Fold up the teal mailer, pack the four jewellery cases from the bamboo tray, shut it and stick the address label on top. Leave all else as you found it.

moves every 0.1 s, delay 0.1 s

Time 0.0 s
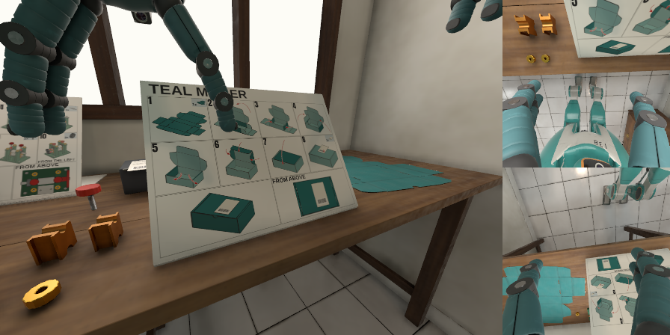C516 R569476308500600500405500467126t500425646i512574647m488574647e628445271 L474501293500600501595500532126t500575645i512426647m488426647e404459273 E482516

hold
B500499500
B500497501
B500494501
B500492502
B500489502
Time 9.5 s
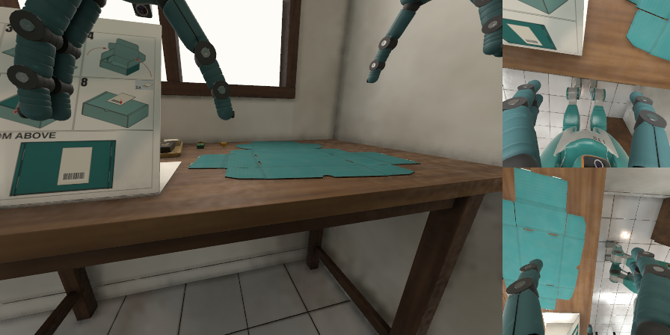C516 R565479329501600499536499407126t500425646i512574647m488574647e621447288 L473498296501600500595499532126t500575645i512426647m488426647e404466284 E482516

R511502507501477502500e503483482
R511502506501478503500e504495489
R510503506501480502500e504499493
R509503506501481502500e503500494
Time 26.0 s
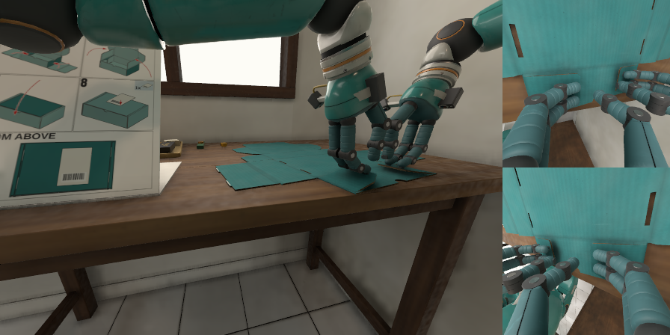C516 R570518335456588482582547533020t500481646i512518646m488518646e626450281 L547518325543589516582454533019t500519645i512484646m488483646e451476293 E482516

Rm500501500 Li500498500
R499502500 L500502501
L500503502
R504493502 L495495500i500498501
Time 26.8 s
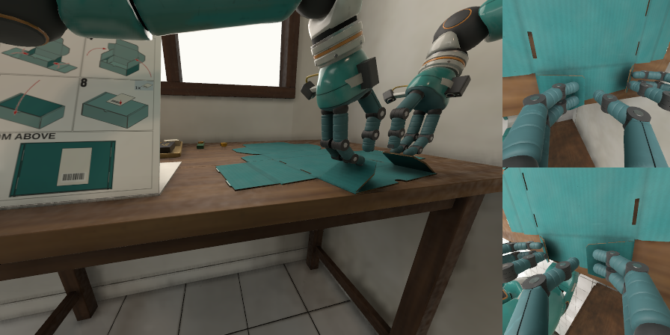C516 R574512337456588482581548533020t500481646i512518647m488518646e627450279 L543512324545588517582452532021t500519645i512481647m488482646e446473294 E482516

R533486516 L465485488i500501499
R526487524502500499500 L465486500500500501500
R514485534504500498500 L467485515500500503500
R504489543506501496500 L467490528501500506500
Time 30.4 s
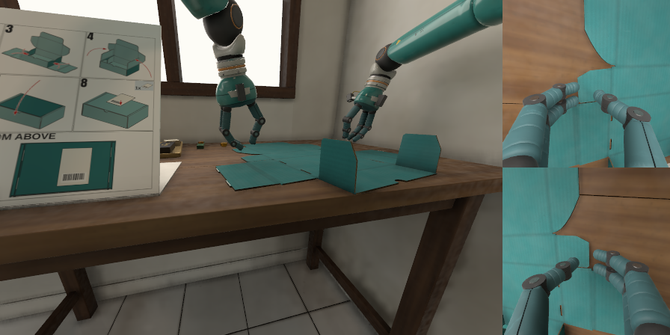C516 R584513397470595510588523540021t500481646i512518647m488518646e596454317 L494514361515595527592477531020t500519645i512482646m488482646e450430285 E482516

hold
R498510499500499500500 L500511499500499500500
R496520499 L500521498
R495522499500499500500 L499523498499499500500e497513507
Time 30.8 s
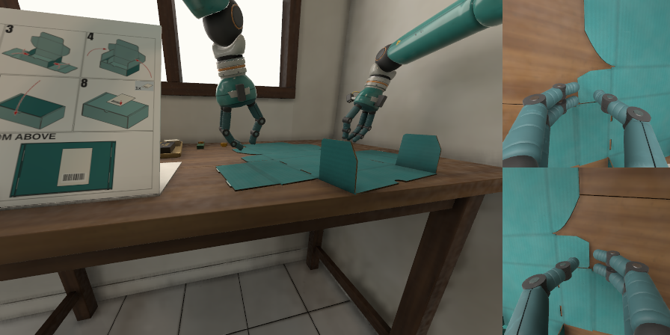C516 R583515397470595510588523541021t500481646i512518647m488518646e597454318 L494516361515595527592477532020t500519645i512482646m488482646e451431285 E482516

R495516499 L499518499500499500500e492512506
R497509499500499500500 L499511500500499500500
Rm500501501
hold
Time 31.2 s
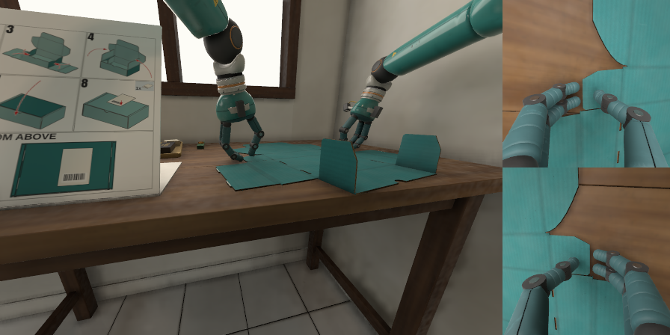C516 R582521397471595510588523542020t500481646i512518647m488517645e597456318 L493522361514595527591477533019t500519645i512482646m488485644e449435287 E482516

R500503500m500502502 L502505499m500495503
Lm500495504
L503505500m500494504
R496503498m500503503 L505504501m500493504
R494503498 L507504501m500493504
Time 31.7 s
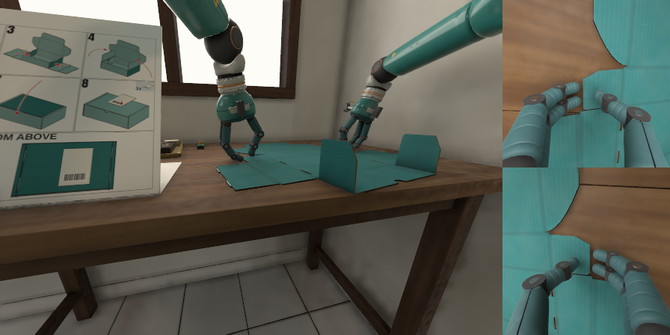C516 R582521397471595510588523542020t500481646i512518647m488516646e597456318 L493522361514595527591477533019t500519645i512482646m488484645e450435288 E482516

R495503498m500504502 L506505501
R496504499 L505505501
R497504499 L504506501
hold
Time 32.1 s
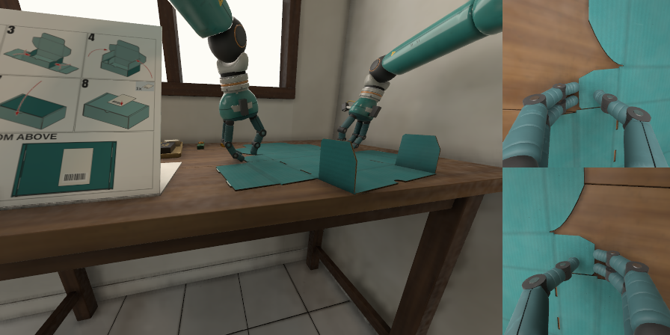C516 R580521396471595510588523542021t500481646i512518647m488518647e598456317 L495521361514595527592477533021t500519645i512482646m488480647e451435288 E482516

R498504500
R498504500 L503507501
R497504499 L504507501m500498501
hold
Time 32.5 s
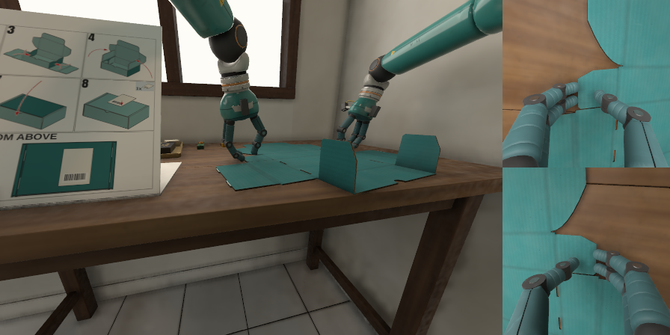C516 R579521396471595510588523542021t500481646i512518647m488519647e598455317 L495521361514595527592477533021t500519645i512482646m488480647e451436288 E482516

Lm500499501
R499504500
Rm500501501 Lm500500501
hold
L503506500
R498504500m500500501 Lm500500501
R497504499 L504506501m500500502
R497504499
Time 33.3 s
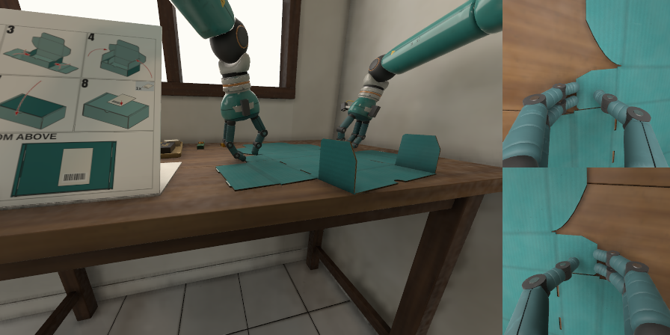C516 R579520396471595510588523542021t500481646i512518647m488519647e598455317 L496521361514595527592477533021t500519645i512482646m488481647e451436288 E482516

R497504499
Rm500499501 L504506501
R497505499m500498501 Lm500501501
Rm500497500
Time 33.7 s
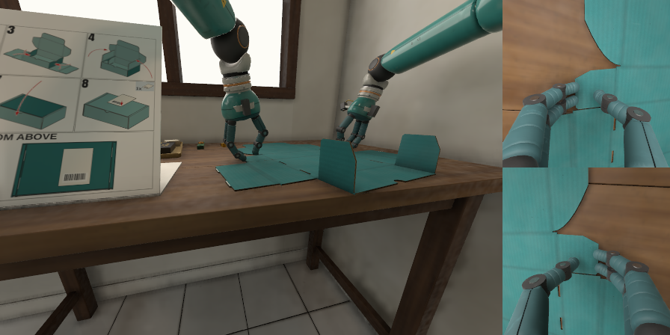C516 R579520395471595510588522542022t500481646i512518647m488521647e598455317 L496521362514595527592478533021t500519645i512482646m488481647e452436288 E482516

Rm500496500
hold
Rm500495500 Lm500503500
Rm500495499
Rm500494499
R497505499m500494499 L504506501
R496505499m500494499 Lm500504500
Rm500493499 L504506501
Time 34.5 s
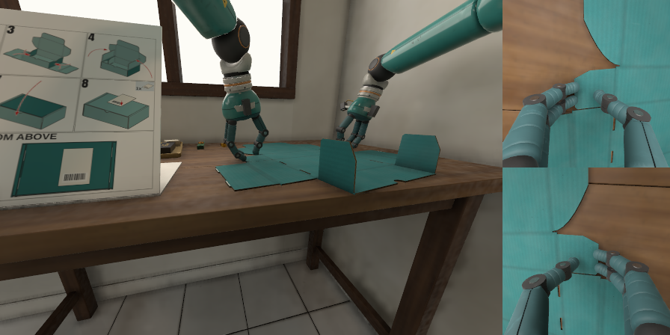C516 R578520395471595510588522542022t500481646i512518647m488520647e599455316 L496521362513596526592478533021t500519645i512482646m488480647e452437288 E482516

hold
Rm500492499 Lm500505499
Lm500506499
L504506501
Rm500491498 L504506501
R496505499 Lm500507499
Rm500490498
R498505497 L506506499m500508499
R500504495m500490498 L508506497
R502505493m500489498 L511506494e499501500
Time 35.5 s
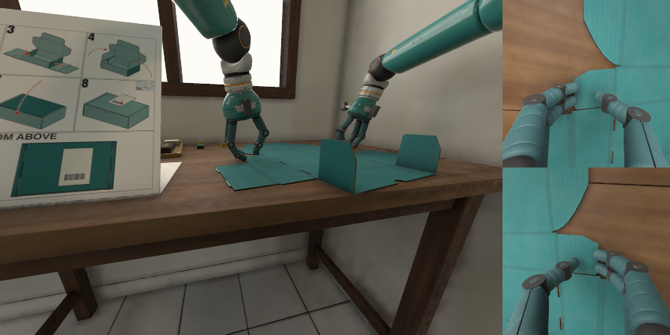C516 R579520395471595510588522542021t500481646i512518647m488520647e599455316 L496521362513595527592478533021t500519645i512482646m488480647e452437288 E482516

R504505492 L513506492m500509499e499501500
R504504492 L513507492e500502501
R502504493498499503500 L511506494500500497500m500510498e496501500
R501501496496498509500m500490497 L508503496503501491500m500511498e484498501
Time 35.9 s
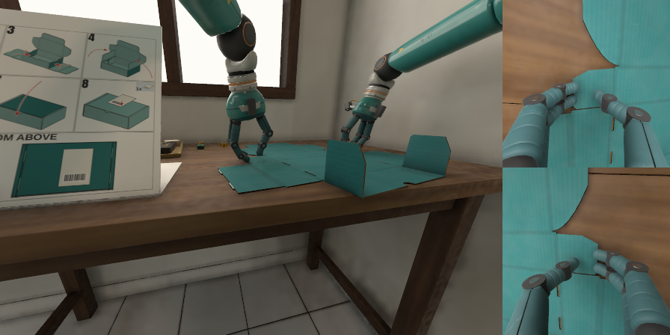C516 R581521392471595510588522543021t500481646i512518647m488519647e602454314 L499521359513595527592478533022t500519645i512482646m488479647e452436288 E482516

R500499499493497514500 L506499497506502486500m500512498e471494499
R499497501492496516500m500489497 L504496497507503483500m500513497
R498495501493496515500m500488496 L503495498507503484500m500515497
R496492500495497511500 L504492500505502488500m500517496
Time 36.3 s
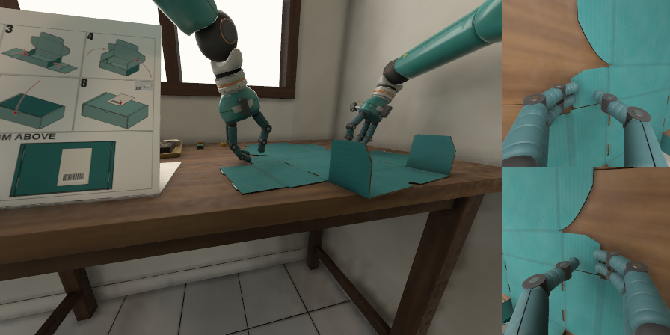C516 R583519392454589501580541544022t500481646i512518647m488521648e598459317 L499520358531589533587459528023t500519645i512482646m488477648e441434287 E482516

R494489499497498507500m500486495 L505487501503501493500m500518495
R492486498498499505500m500484495 L507485502502501495500m500520494
R490486497m500482494 L510485503m500521493
R487486496m500481494 L513485504m500523492
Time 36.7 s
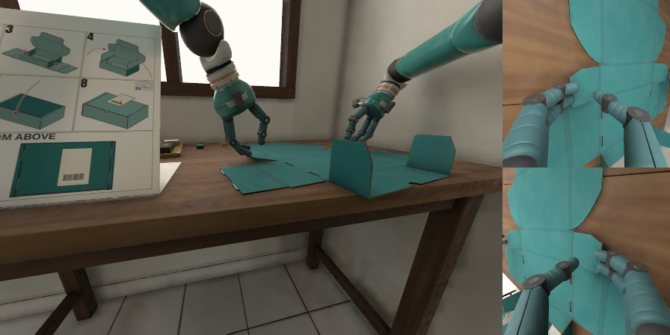C516 R582514391447585497576548543023t500481646i512518647m488524648e591464322 L500515358538585536584452525024t500519645i512482646m488475649e434432286 E482516

R484488495m500480493 L517485506m500524491
R481490493m500479493 L520487507m500525491
R478493492m500480494 L523492508m500524491
R479497492 L523498507m500513496
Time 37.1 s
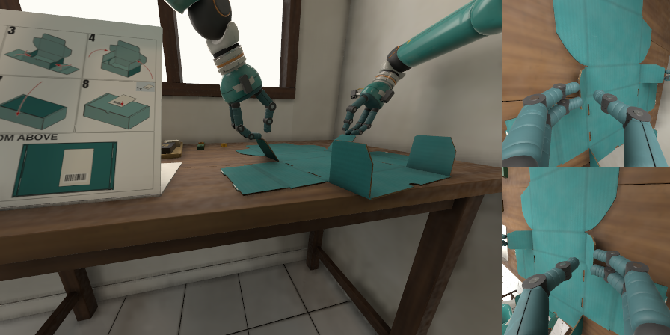C516 R577507390447585497575549544015t500481646i512518647m488507641e596457319 L505507360539585536584451524014t500519645i512482646m488494641e436431286 E482516

R482495492m500501503 L519496507m500500501
R483494492m500507506 L518494506m500494505
R483495492m500511506 L518495507m500490506
R483499492m500513506 L517498508501500500500m500488506
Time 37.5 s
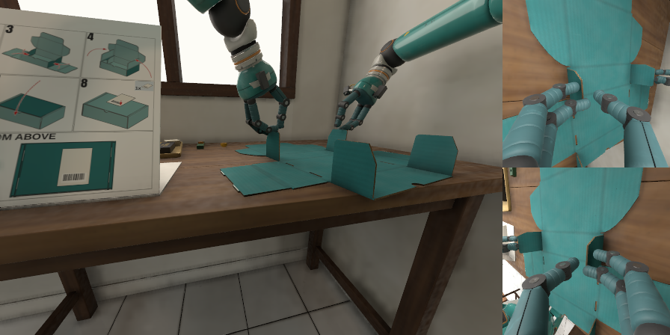C516 R569505386446584496575550543013t500481645i512518647m488503642e600454315 L513505363540584536583450524012t500519645i512482646m488498641e443434287 E482516

R483501493m500514505 L517501508502500500500m500486505
R485504493m500515505 L516505507502500501500m500485505
R485507494501500499500m500516505 L515508506502500501500m500485505
R486510494501500498500m500516505 L514511506m500484505
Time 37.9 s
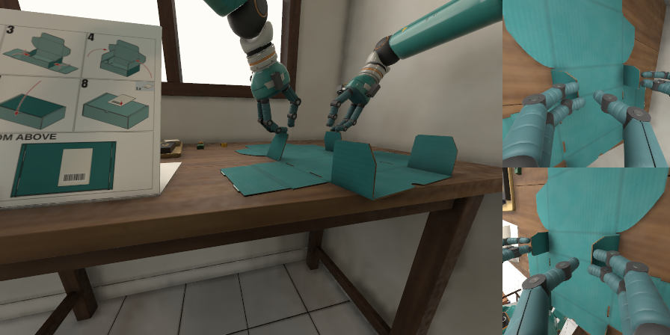C516 R562505383446584496575550544016t500481645i512518647m488509644e603452313 L520505366539584538584450523016t500519645i512482646m488492644e450437288 E482516

R487511494m500514503e502496497 L513513506501500501500m500484504
R488511495500501499500 L513511505502500501500m500491502
R488511495501501498500m500503500 L512511504
R489512495m500500499 L510512504502500500500m500499500
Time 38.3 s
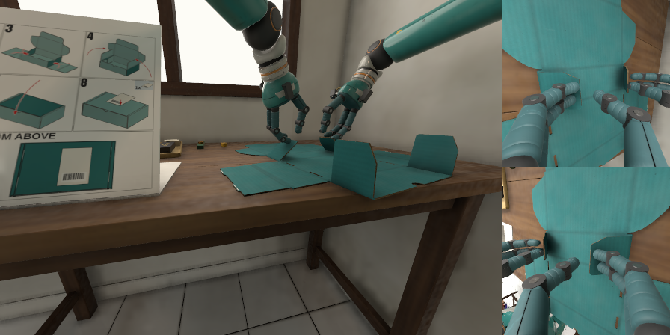C516 R556510381448586497577547543024t500481645i512518647m488526649e604451311 L526510368538584540584451522023t500519645i512482646m488476648e457442289 E482516

R491513496m500497499 L509512504m500501499
R493512496500500499500m500496499 L507511504m500503499
R494511497m500495499 L506512502m500504499
R496509498m500495499 L504509502m500504499
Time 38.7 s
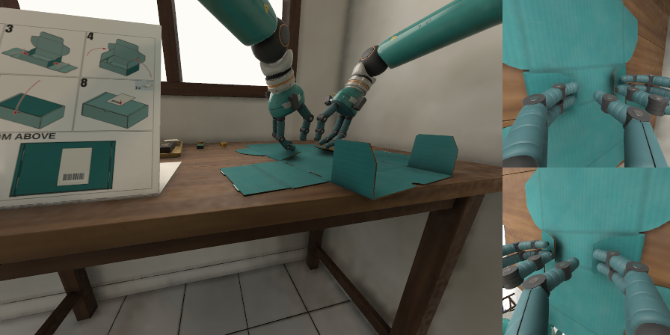C516 R552515379450587498578546544023t500481646i512518647m488523648e604451311 L529515370538583541584451522023t500519645i512482646m488477647e461448290 E482516

R498507499m500495499 L503507501m500504499
R499504500 L501505500m500503500
Rm500497500 Lm500502500
hold
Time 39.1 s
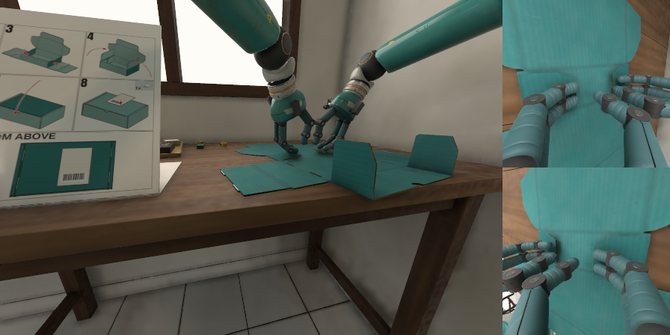C516 R552517379450587498578546544021t500481646i512518647m488518646e604452311 L530517370538583541584451521020t500519645i512482646m488482646e462450290 E482516

hold
R500501500 L501501501m500500501
R501500500 L500500500
R506491502500500501500m500501500 L494491498
R512480506 L487480495m500498501
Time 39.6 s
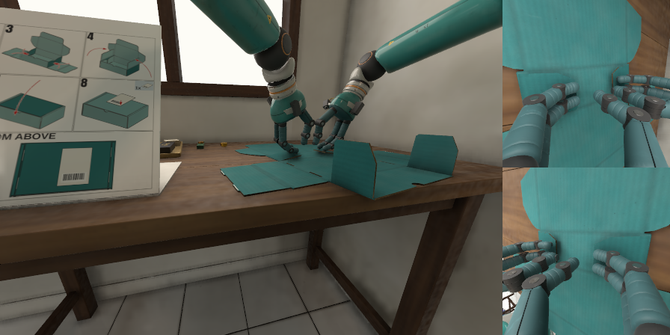C516 R552517379450587498578546544020t500481646i512518647m488516647e604452311 L530517370538583541584451522020t500519645i512482646m488484646e462450290 E482516

R519474509500500501500m500502500 L481474493499500500500e481470495
R524475511499500502500 L476475490498500499500m500499500
R530481514 L469481488
R533487514500500499500t500496500i500504500m500504500 L465487485499500500500t500504500i500496500m500495499
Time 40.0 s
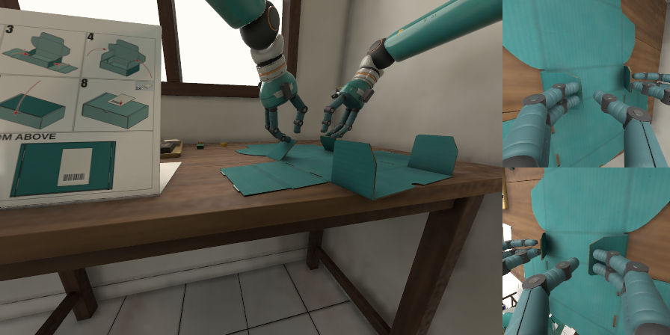C516 R560507382448585498576548543020t500481646i512518647m488518646e604451311 L522508367539583540584450522020t500519645i512482646m488482647e454439288 E482516

R527487504501500496500t500488500i500512500m500512500 L466489478498500502500t500505500
R518486491502501492500t500480500i500520500m500520500 L470491471495499503500
R509488483503502489500t500479500i500521500m500521500 L471496464492499504500i500498500
R503492480504502488500 L471503460490499505500
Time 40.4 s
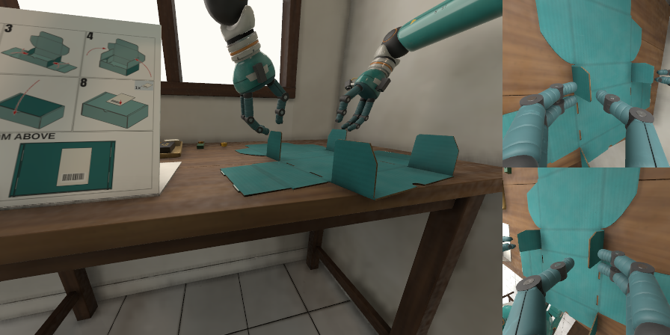C516 R571502383453588499579543543041t500470646i512528647m488528647e605450310 L508503357537585538585453524028t500524645i512478646m488478646e440426283 E482516

R498496480504502488500 L473509459489499507500e478489490
R496498481503502488500 L476513459488499508500e478498495
R493501481503502487500 L479516460487499508500e482502498
R491504482504502488500 L482516463487499507500e485506501
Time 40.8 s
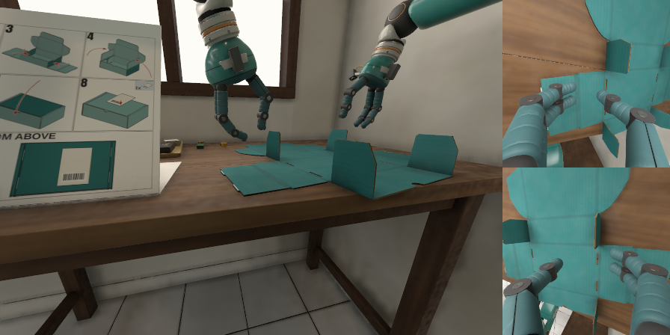C516 R571499375470595505587525542069t500456646i512543647m488542647e612446302 L496506339528593524588465532030t500524645i512477646m488477646e430421279 E482516

R488509483504502489500 L486517471489499506500
R485514485503501489500 L491517481492499504500
R484518487502501491500 L496512490495500503500
R485521490501501494500 L499504497
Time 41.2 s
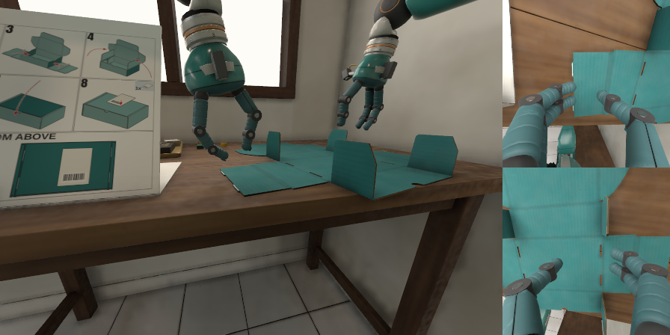C516 R567503368487599512591507541070t500456646i512543647m488542647e614446299 L490514326520598510590478538030t500524645i512477646m488477646e426423279 E482516

R487521493501501496500
R489518495500501497500e494498506
R493511498500500498500
hold
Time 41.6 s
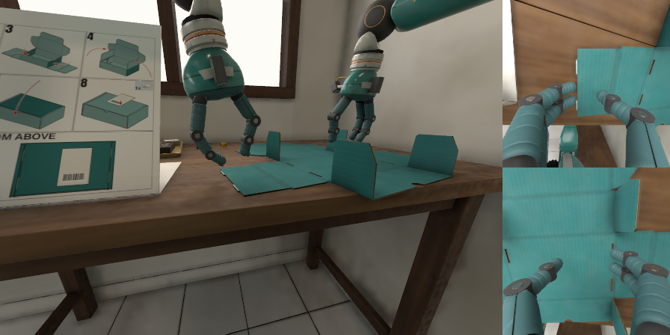C516 R561512365495599513592499539070t500456646i512543647m488542647e612446302 L490515325519598508590480538030t500524645i512477646m488477646e427423279 E482516

hold
hold
Le495505502
Le487515506
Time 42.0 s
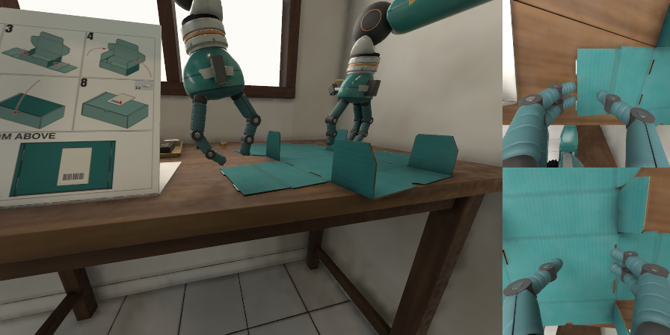C516 R560512365496599513592499540070t500456646i512543647m488542647e611445302 L490514325519598508590480538030t500524645i512477646m488477646e427423279 E482516

Le482522508
R500500500 Le481526508
Le483528508
L501500499e486529508
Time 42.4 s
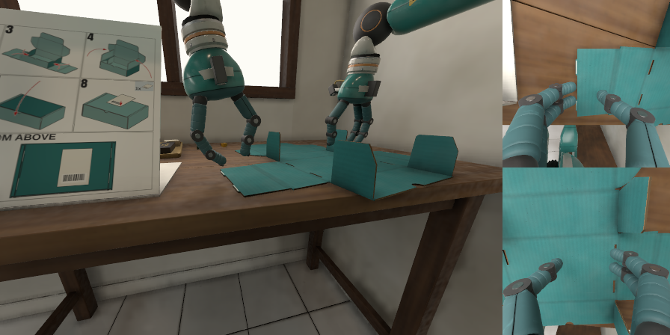C516 R560513365496599513592499540070t500456646i512543647m488542647e611445302 L489515325519598508590480538030t500524645i512477646m488477646e420432282 E482516

Le487530507
Le489532507
Le492533507
Le494531506
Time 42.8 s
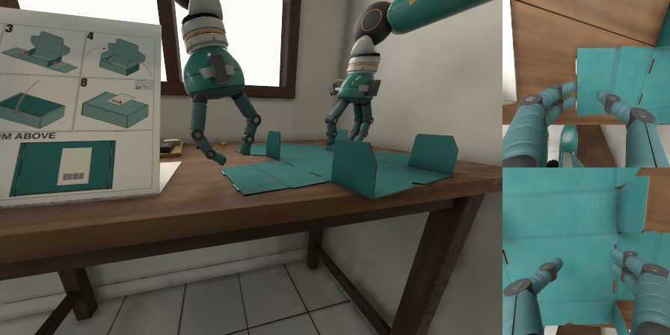C516 R560512365496599513592499540070t500456646i512543647m488542647e611445302 L490514325519598508590480539030t500524645i512477646m488477646e414445285 E482516

Le495521503
hold
hold
hold
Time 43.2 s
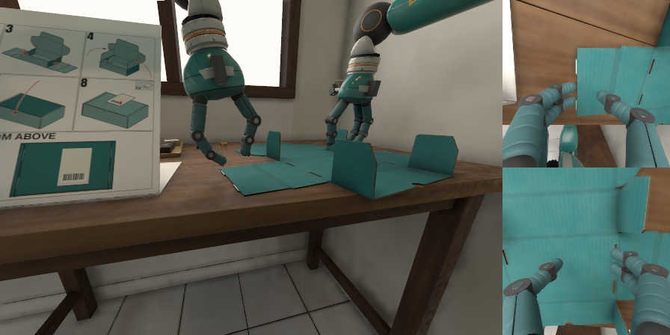C516 R560513365496599513592499540070t500456646i512543647m488542647e611445302 L489515325519598508590480539030t500524645i512477646m488477646e412454287 E482516

hold
R498510499 L501510500
R495520499 L502519500500499500500
R495522499500499500500 L502520500
